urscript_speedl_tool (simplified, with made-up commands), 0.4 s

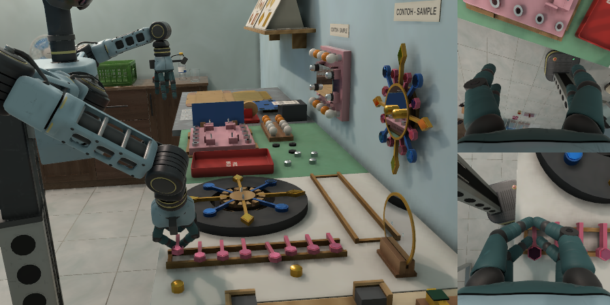R -129 436 854, -5 84 54, 100 0 10, 0, tips 19 -6 130, 19 5 130, -19 11 131, -19 -8 131. L -244 261 1648, 0 100 0, 34 0 -94, 112, tips 19 66 131, 19 -66 131, -19 -66 131, -19 66 131. Base. Camera 488, -1 29 96, 100 4 0

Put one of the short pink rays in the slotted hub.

right: speedl(in_tool([0.133, 0.044, 0.008, 0.72, 0.01, -1.11]), a=5)
right: rq_move(255)
right: set_thumb([0.000, -0.014, 0.010])
right: set_index([0.000, 0.018, 0.009])
right: set_middle([0.000, 0.017, 0.008])
right: set_ring([0.000, -0.017, 0.008])
left: speedl(in_tool([0.000, 0.000, 0.000, 0.00, 0.00, 0.00]), a=5)
left: rq_move(0)
left: set_thumb([0.000, 0.000, 0.000])
left: set_index([0.000, 0.000, 0.000])
left: set_middle([0.000, 0.000, 0.000])
left: set_ring([0.000, 0.000, 0.000])
set_base([0.000, 0.000, 0.000])
